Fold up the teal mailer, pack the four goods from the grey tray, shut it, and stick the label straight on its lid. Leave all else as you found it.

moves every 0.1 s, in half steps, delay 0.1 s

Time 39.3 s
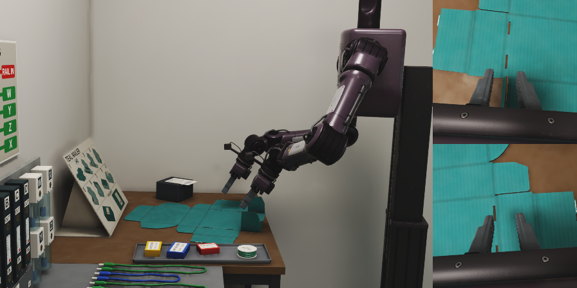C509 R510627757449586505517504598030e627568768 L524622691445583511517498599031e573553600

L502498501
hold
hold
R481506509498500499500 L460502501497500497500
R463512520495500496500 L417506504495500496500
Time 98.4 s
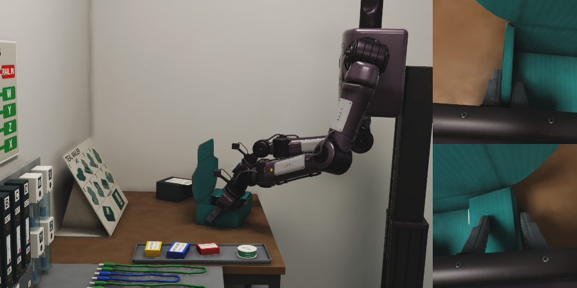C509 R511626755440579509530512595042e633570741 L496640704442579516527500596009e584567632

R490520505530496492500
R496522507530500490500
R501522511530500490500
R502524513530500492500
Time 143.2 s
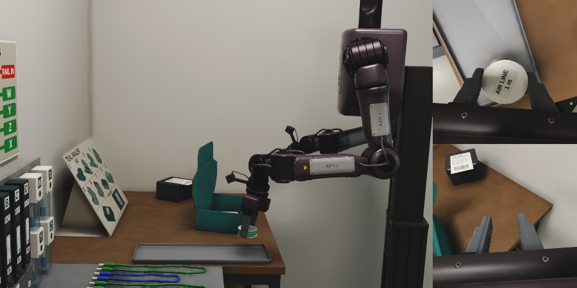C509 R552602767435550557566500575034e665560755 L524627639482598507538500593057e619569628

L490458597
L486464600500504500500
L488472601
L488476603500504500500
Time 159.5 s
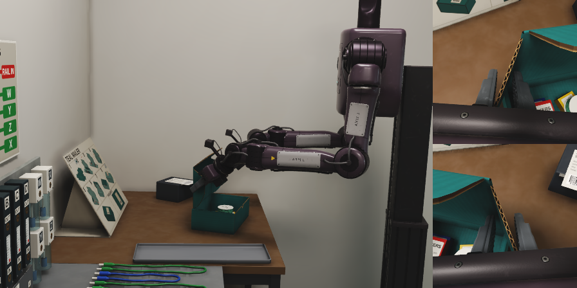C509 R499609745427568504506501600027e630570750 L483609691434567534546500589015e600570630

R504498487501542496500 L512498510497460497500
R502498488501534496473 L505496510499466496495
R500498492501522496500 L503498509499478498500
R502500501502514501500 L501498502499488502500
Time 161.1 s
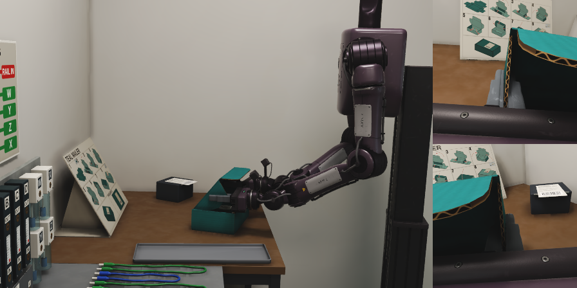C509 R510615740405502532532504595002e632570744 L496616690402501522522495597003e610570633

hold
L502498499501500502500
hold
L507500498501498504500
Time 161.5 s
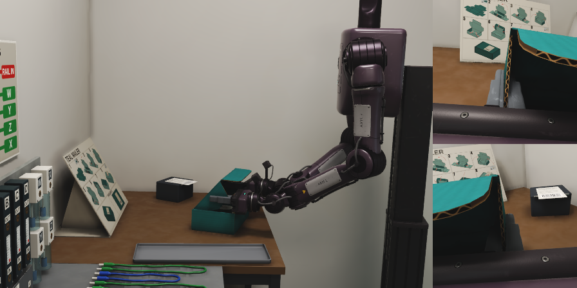C509 R510615740405501532532504595002e632570743 L496616690403500522522495597003e610570633

L531498493
R502500501 L564498490500500500500
L587496482499500498500
L597494477497500497506
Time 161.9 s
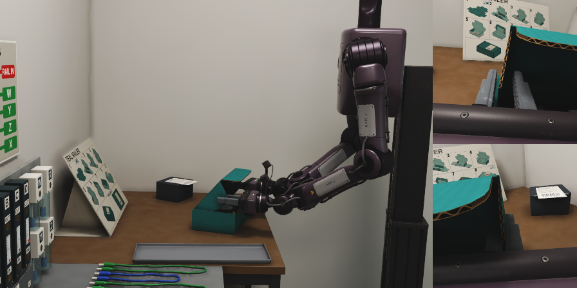C509 R510616740405502532532504595002e632570743 L508616687402500522522496598022e619569628

L578484471480504490500
L552474467461510484507
L533468466452512479500
L524464468446514478507
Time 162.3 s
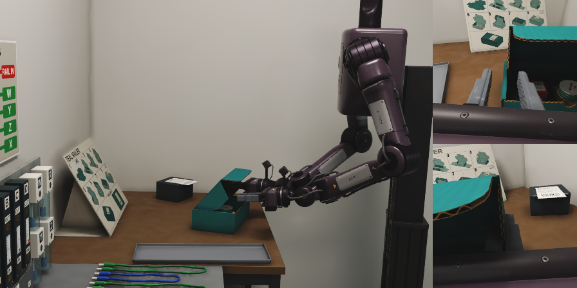C509 R510616740405502532532504595002e632570743 L522611680405517525528517594035e628562610

L519462479447518476500e490468422
L515464492449520474504e481478444
L509466511450522470500e476490470
L507466525453526469505
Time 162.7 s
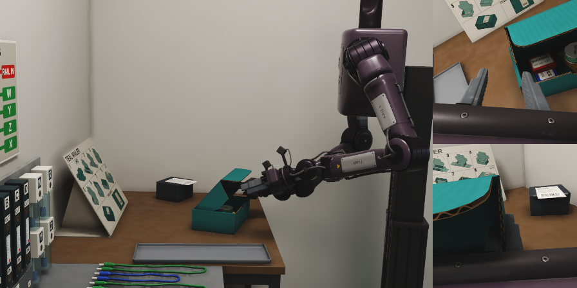C509 R510616740405502532532504595002e632570743 L525603678415546526548545576046e625557597

L504466535453528467500
L504468537456526466504
L502472534463522470500
L503478530468520476500
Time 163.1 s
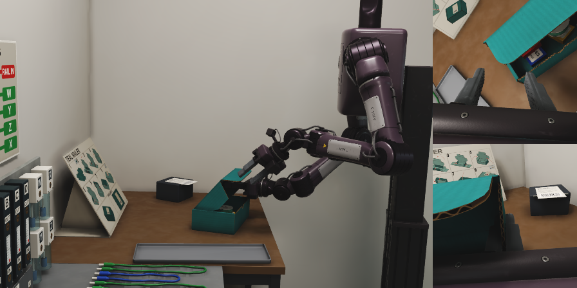C509 R510616740405502532532504595002e632570743 L525596685435572522572551548055e613563604

L503484530470522476500
L497490543469528470500
L492494560470534462500
L489504572473538458500e440518618
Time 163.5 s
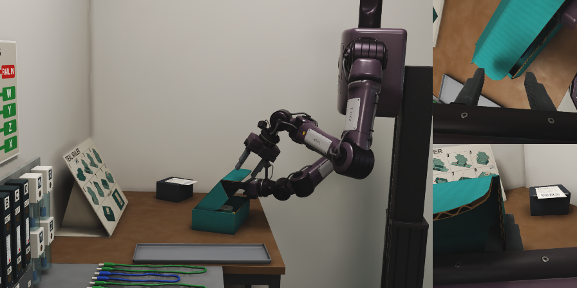C509 R510616740405502532532504595002e632570743 L524593695457589514590540518055e590566616

L487512578477540458500
L487514578477540458500
L489512572479538460500
L491508558483532468500
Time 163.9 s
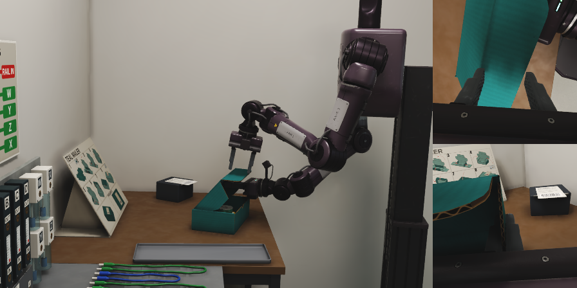C509 R510616740405502532532504595002e632570743 L521596710487599506598514488055e583567639

L494506542488522478500
L498502520495512488500
L501500504
hold
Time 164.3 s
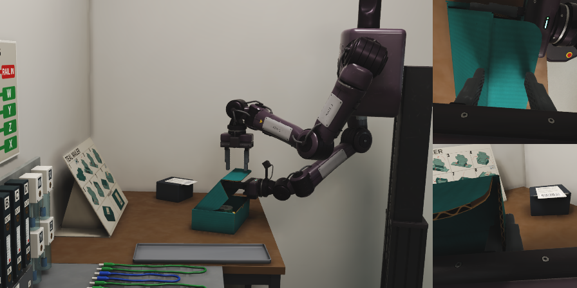C509 R510616740405502532532505595002e633570743 L520597718503600499596497473055e577562655

hold
L499512498500500506500
L498524499503500511500
L501524498503502511500
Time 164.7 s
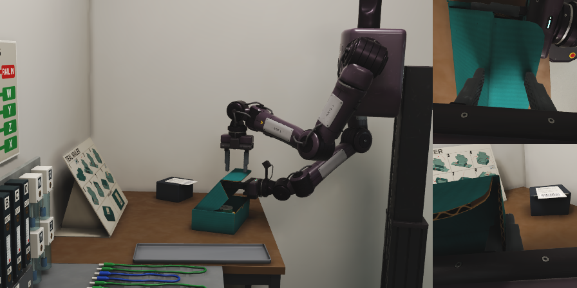C509 R510616740405502532532504595002e633570743 L519600718498600500596502473055e579563654

R502500501500500500519 L501522498503502511500
R502500501498502499500
R500500500498504499500 L501508498
R500500500498502499500
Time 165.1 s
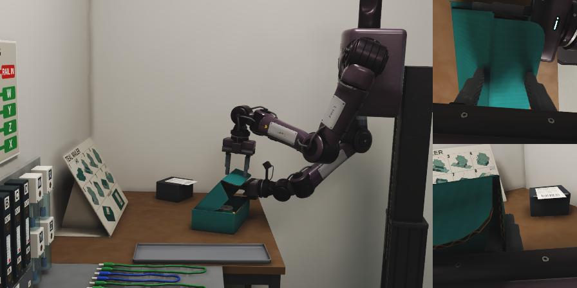C509 R510616740405501532532504595002e632570743 L519602718494600502596507472055e580564652

hold
R501498498499500502500
R506498495
R533498487
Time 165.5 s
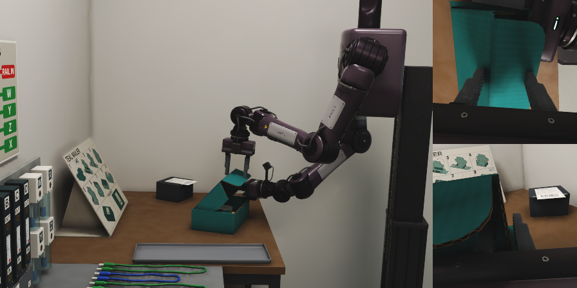C509 R510616740405499533533505594021e631570742 L519602718494600502596507472055e580564652

R563496477499500498500
R588492470499500498500e562490508 L501502498
R596492479500500494495e569486521
R568492516495494474500e572482574
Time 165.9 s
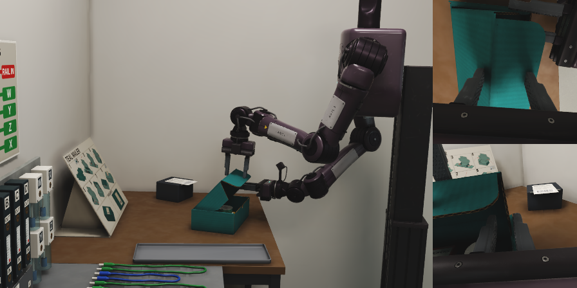C509 R525615735405502533533505594021e641569743 L519603718494600502596507472055e581564652

R534488554491486453489e564472620
R509486567490482443500e543464628
R491488566490480443500
R458492548486474448500
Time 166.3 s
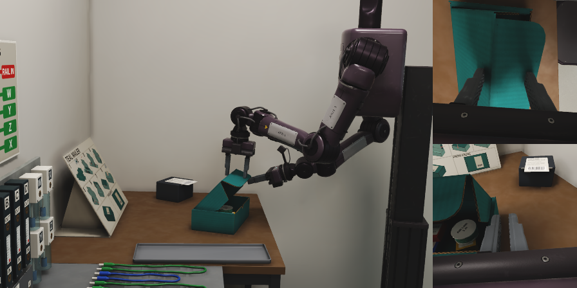C509 R532613746410537521523501597010e655563764 L519603718494600502596507472055e581564652

R428496531484472456497e436482589
R416502521486474462500e410490571
R416508514486478464500e401502537
R417508511485478466495e388508510
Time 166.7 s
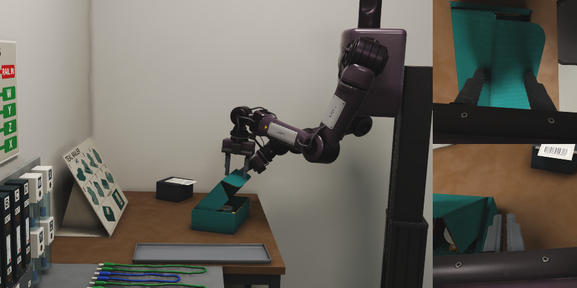C509 R516613754424565499505507600005e643559784 L519603718494600502596506472055e581564652

R414506509485476466500e366508493
R414512501483478466500e351502476
R416524479483480468500
R428536453487482475500
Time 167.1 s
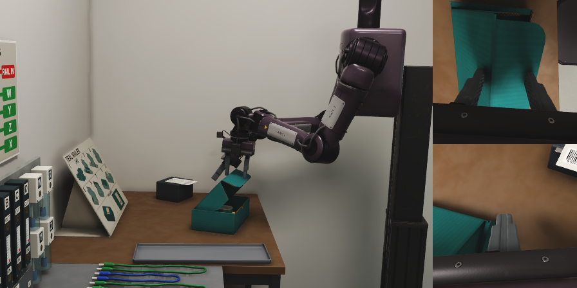C509 R496616756444581480492519598000e616560783 L519603718494600502596507472055e581564652

R452546429493490488500
R475552424
R492544437
R501534454
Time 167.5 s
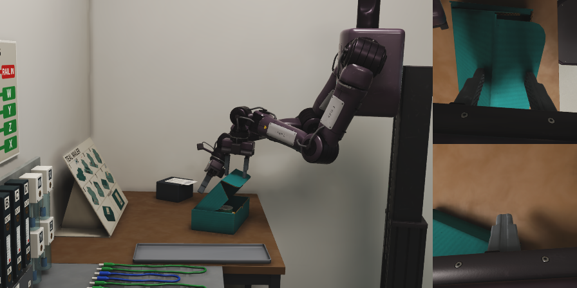C509 R486627742453584472488525596000e595558773 L518603718494600502596507473055e581564652

R512528468
R513520479
hold
R505500497 Le507502504
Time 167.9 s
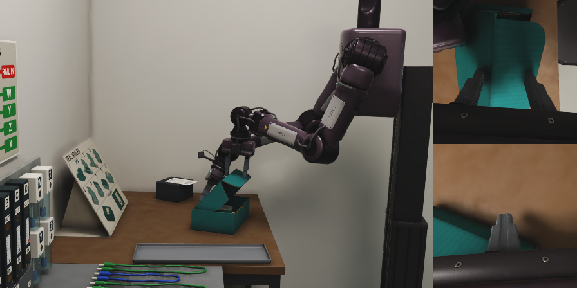C509 R487632736453584473488524596000e595560769 L519603718494600502596507473055e581564652

R504500499
L502500499e511504503
L506510495504500514500e523512480
R502498499502498501500 L510524495508500530500
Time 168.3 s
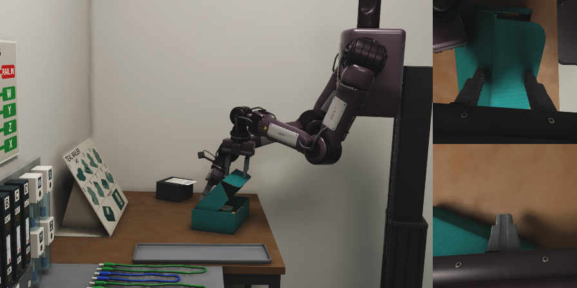C509 R487632736453584473488525596000e595560769 L519604718489599503596511473055e584566650

L507530496509500538500
L501532498511500539500
L494534500508500528500
L487538500504500514500
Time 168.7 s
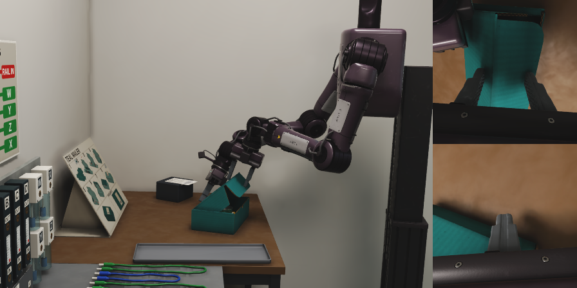C509 R488632736453584473487524596000e595560769 L520610717467594509590535474055e586568639

L482536503500500500500
L482530503497500491500
L489524501
L498520499501500502500
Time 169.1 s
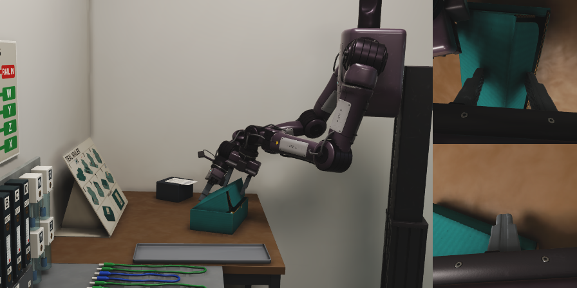C509 R487632736453584473487524596000e595559769 L516617718468594509591533474056e588568641

L506520495502500507500
L510518495
L512518493498500491496
L517520493494500479509
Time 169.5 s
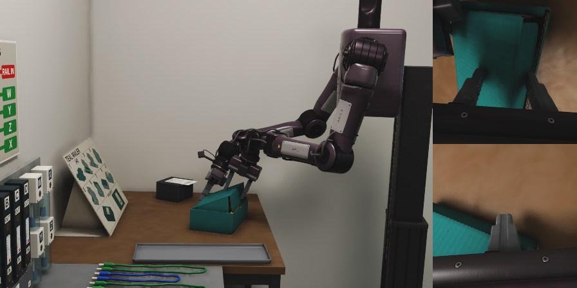C509 R487632736453584473487524596000e595560769 L517620718465593510590536474057e588569639

L517520493493500475500
L516520494491500474500
L516520494492500477500
L512516495495500482500
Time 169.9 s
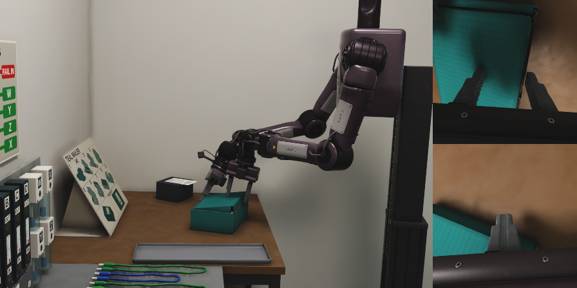C509 R487632736453584473487524596000e595560769 L520624717482598505595518473057e590568646

L512514495496500486500
L507510496497500491500
L505508497
L503506497501500498500
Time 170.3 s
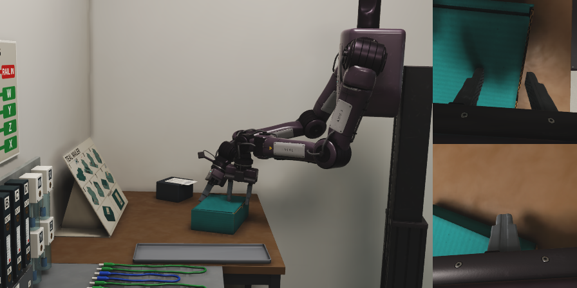C509 R487632736453584473487524596000e595560769 L521627717491600502596509473056e590567651

L503508497
L503508497
hold
hold
hold
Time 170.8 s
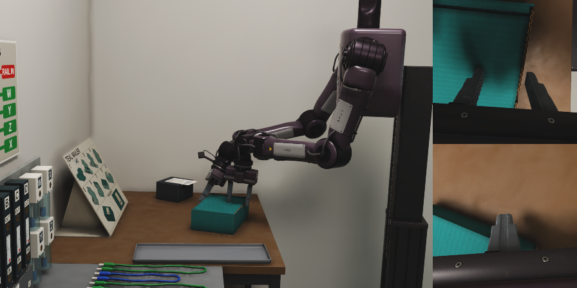C509 R487632736453584473487524596000e595560769 L521628717491600503596509473056e590567651

hold
R501498496
R502496494
hold
R502498499
hold
R502498501 L503500497
R501476511 L501478496
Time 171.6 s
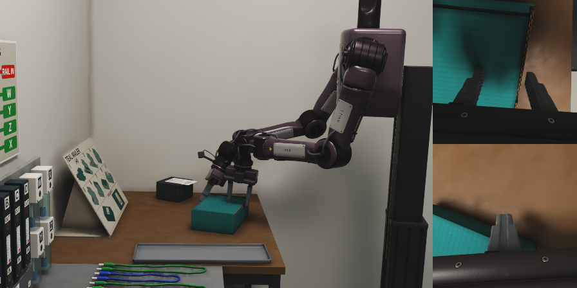C509 R487632735453584473487524596000e595560769 L521628717491600503596509473056e590567651

R502448521500502500500 L498448493501498498496
R522434530506512500500 L481442486506480500500
R548436533513522500500 L467460478515460500500
R542456521511518499500 L476478482513468500500
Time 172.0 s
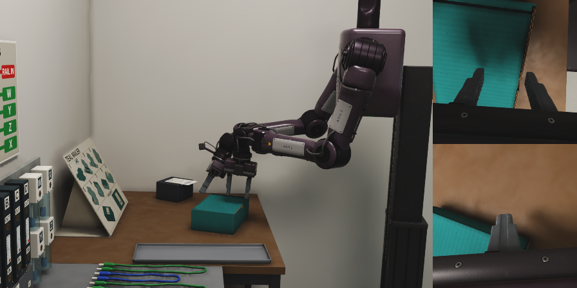C509 R491621741452585479493521598000e603561774 L518619715491600505598509483052e590568650

R519482506504508499500 L492492491
R502498499 L497498497501498502495
R521490506508512500500 L482496490506482502500
R561472518519532499500 L461490476515458500500
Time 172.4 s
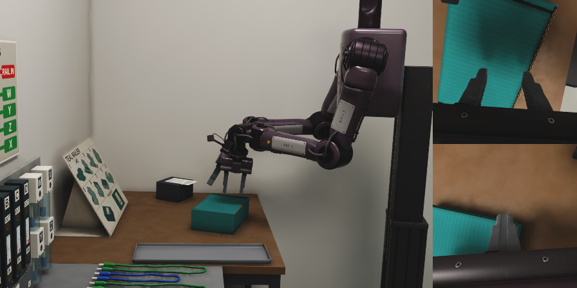C509 R495617744451586486501517599000e607562775 L515617713490599509599510496047e591568651

R568470516517530499500 L468488476515462500500e505498506
R536482505509514498500 L489494486508482502500e501500498
Le495500496
hold
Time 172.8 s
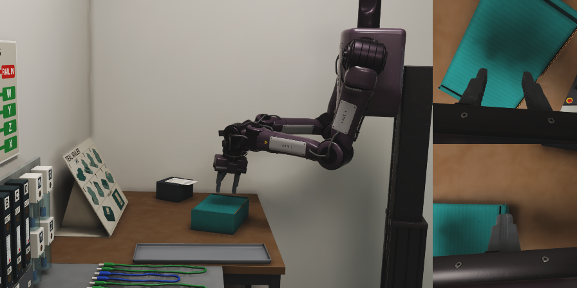C509 R505613746451587502517507598000e614563777 L510616710487598514598510518047e592568651

R506496502504502501510 L489498495502494499496
R531482514518510503507 L472492483513470500500e497498503
R547472518524514503500 L464488474516458501500
R533480510516508503500 L479490479510472501500
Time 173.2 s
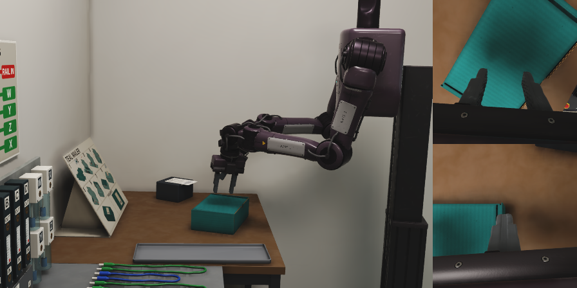C509 R509610748450586512522499598000e616560783 L505615707485597518594508533043e592567651

hold
R500498500504498501515 L495500496502496501495e492500498
R489492509520484504500 L475496484510476501500e492500500
R479486521539470510526 L456488472516456501500
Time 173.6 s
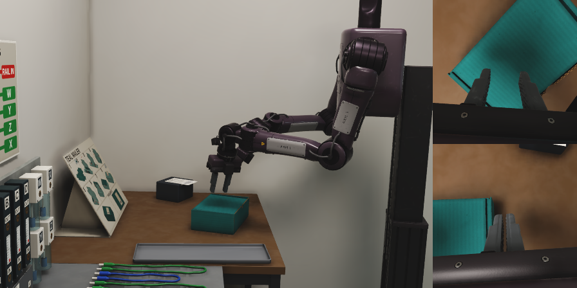C509 R511609749449584518524494597004e616559785 L503614706483597520591507542038e591568651

R474486530547464510500 L458488473516456501500
R472492538550466509500 L469490478514466502500e493498502
R470498539552468507500 L485494487508482502500
R469506541553468505500 L496496493502494501497
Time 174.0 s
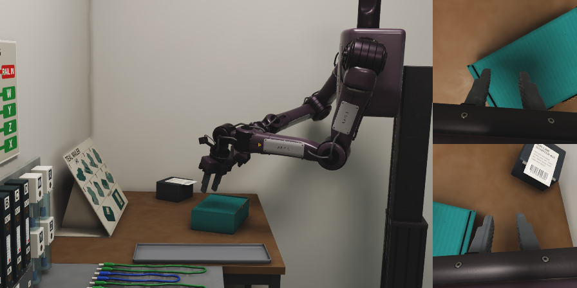C509 R505606756438572530501462593030e603544799 L494612701476594525574501567038e591567652

R467514540553468505500
R464522543553470504500
R463528547555472504500
R463536547555474504500 L502500499
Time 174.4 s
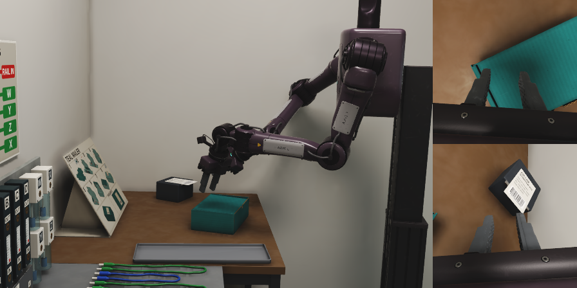C509 R496610768426552542482425563030e584529798 L493612700475594525572501569036e591567651

R463540547555476504500e442500443
R464542543553480504500
R471534535543484503500
R480526525530488503500e496538457
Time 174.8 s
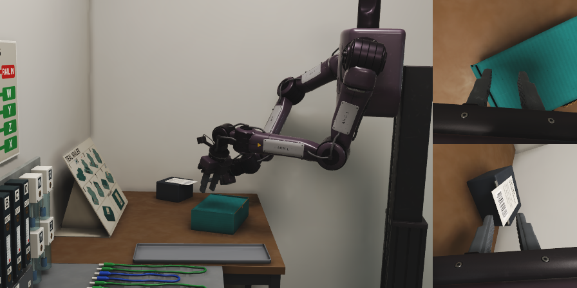C509 R486619779417532546477406524030e574532785 L493612701475594525572501569035e591567651

R492514512516494501500e504532474
R503506503
hold
hold
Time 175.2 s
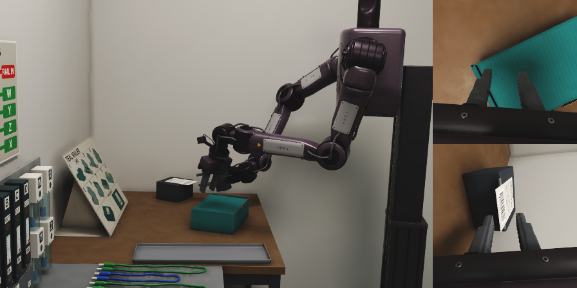C509 R484622781415526545477403512030e575535783 L493612700475594525572501569035e591567651

hold
hold
R488506505
R472512510e507532475
R471512514e508536473
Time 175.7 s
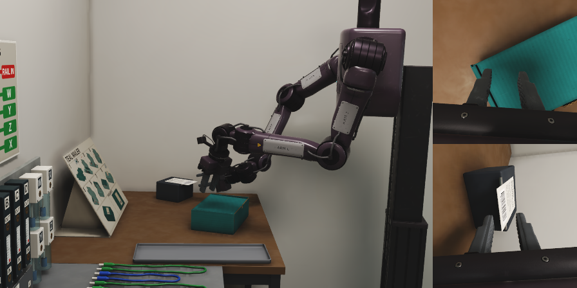C509 R483623782415526545477404513030e575536782 L493612700475594525572501569035e591567651

R475510513e502526473
R476506511e498520472
R479504508500500500470e497516470
R490500505e498510480
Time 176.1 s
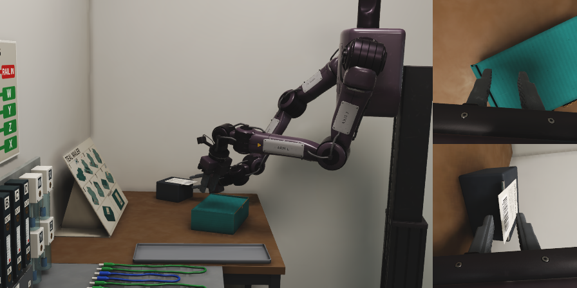C509 R475626786415526545477404513030e576542775 L493612700475594525572501569035e591567651

Re498508491
hold
hold
hold
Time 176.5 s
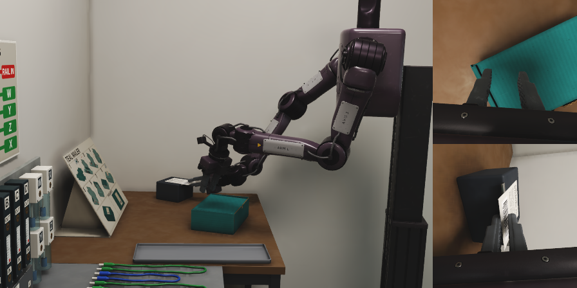C509 R474626786415526546477403512002e576542775 L493612700475594525572501569035e591567651

hold
hold
hold
R504506499499500498500
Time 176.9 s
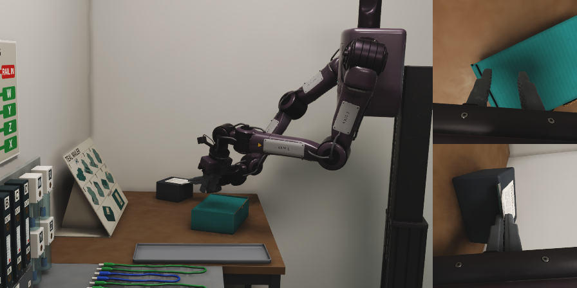C509 R474625786414525546478403512000e576542775 L493612700475594525572501569035e591567651

hold
R505504497
R507490498
R510474495
R515460492
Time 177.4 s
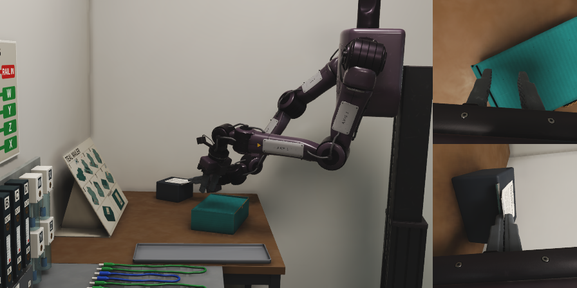C509 R474624786415526545477403512000e576541776 L493612700475594525572501569035e591567651

R522454490
R525450487
R526450483e493458531
R522440482499502498500
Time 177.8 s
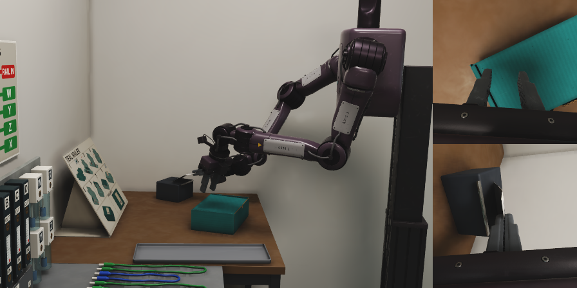C509 R479614784415526545477404513000e576533786 L494612700475594525572501569035e591567651

R520432475496504493500
R526438449487508481500
R536448421479512473500
R543456406479512473500
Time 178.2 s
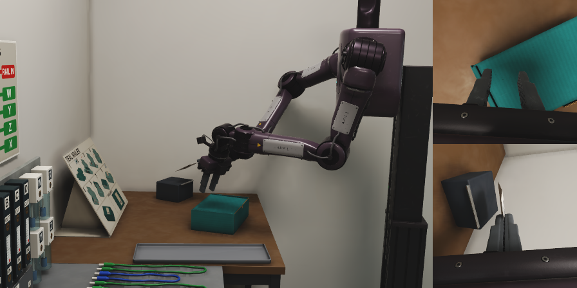C509 R486600772422542547465409524000e580524798 L493612701475594525572501569035e591567651

R543464404482508478500
R544476403486502483500
R544484403490498491500
R547492399496494501500
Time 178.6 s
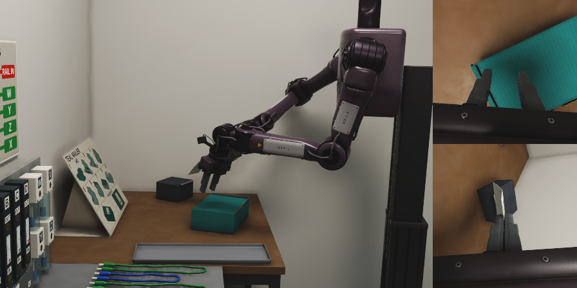C509 R494594754430556544455417534000e585531797 L493612700475594525572501569035e591567651

R549502400502490507500
R550510402506486514500
R552518405511482520500
R551528413516478524500
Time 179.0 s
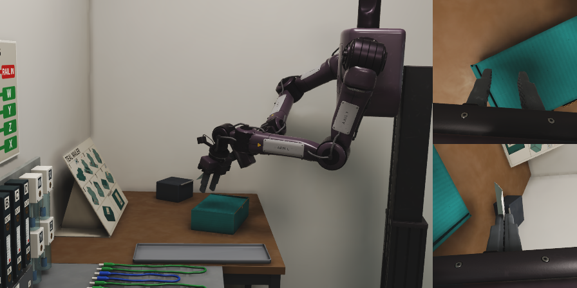C509 R506596729420548537460412526000e570525784 L493612700475594525572501569035e591567651

R550538425519478527500
R541538446518480524500
R532532464513484519500
R520518483507490511500
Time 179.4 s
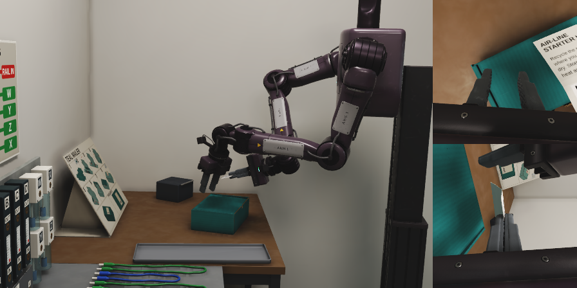C509 R514603717409529530473404510000e559522764 L493612700475594525572501569035e591567651

R507506496
hold
hold
hold
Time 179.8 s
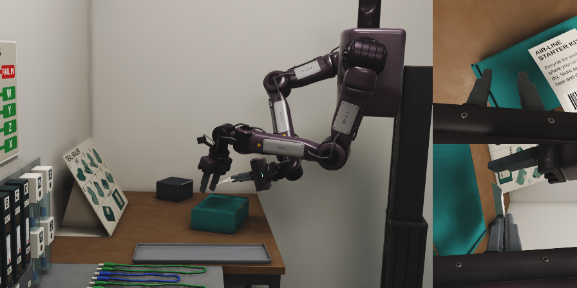C509 R515605716407526528475403508000e558522758 L493612700475594525572501569035e591567651

hold
R504498499
R504500499
hold
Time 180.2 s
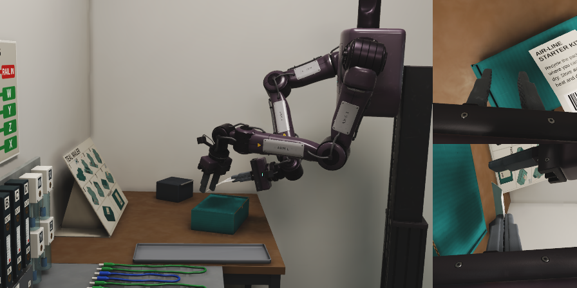C509 R516605716408526528475403508000e558522758 L493612700475594525572501569035e591567651

hold
hold
R502516501 L508496528
R500534500 L514494557e481496501
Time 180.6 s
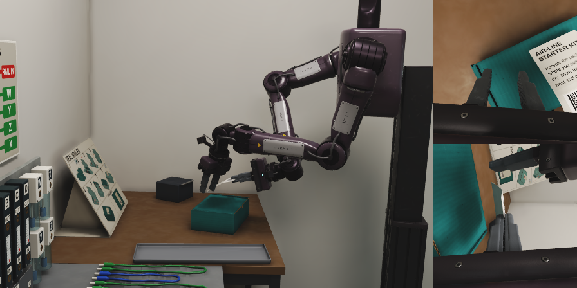C509 R515606716408526528475403508000e558523758 L493612701475594525572501569035e591567651

R500540500500498500500 L517496574e474494503
R502540501 L520502579e470490508
R506538500 L516518563e474490509
R513538498 L511538539
